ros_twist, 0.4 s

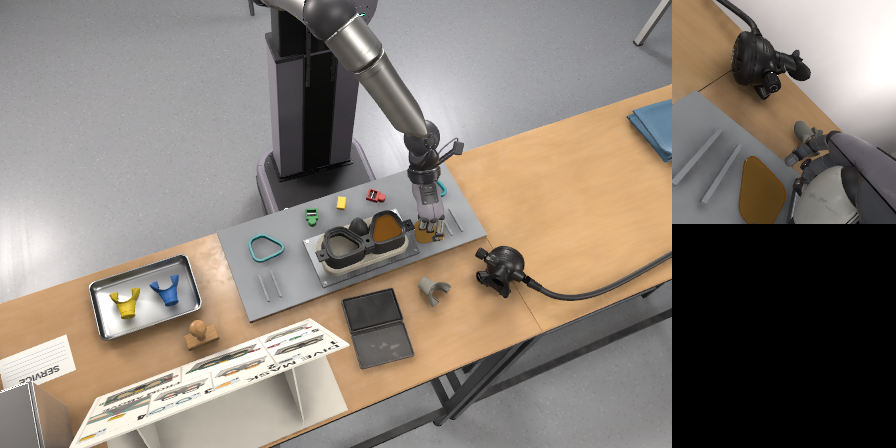R 585 25 42, 1 5 -100, 99 -13 0, 42, tips 13 2 100, 13 77 100, 5 37 62, -8 34 55. Base. Camera 1108 -427 1163, -45 20 -87, 33 94 5

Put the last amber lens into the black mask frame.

twist: {linear: {x: 0.005, y: 0.000, z: -0.043}, angular: {x: 0.00, y: 0.00, z: 0.00}}
gripper: {position: 0.042}
thumb: {thumb_x: 0.000, thumb_y: 0.000, thumb_z: 0.000}
index: {index_x: 0.000, index_y: 0.000, index_z: 0.000}
middle: {middle_x: 0.000, middle_y: 0.000, middle_z: 0.000}
ring: {ring_x: 0.000, ring_y: 0.000, ring_z: 0.000}
cmd_vel: {linear: {x: 0.000, y: 0.000}, angular: {z: 0.000}}
